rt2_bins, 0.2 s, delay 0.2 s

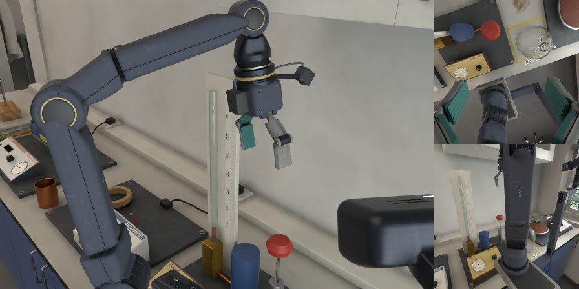R 344 -104 1334, 9 -13 -99, -27 -96 11, 96. Camera -118 -492 1632, 61 67 -42, 74 -67 0

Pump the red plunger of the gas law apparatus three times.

0 138 128 111 126 122 139 133
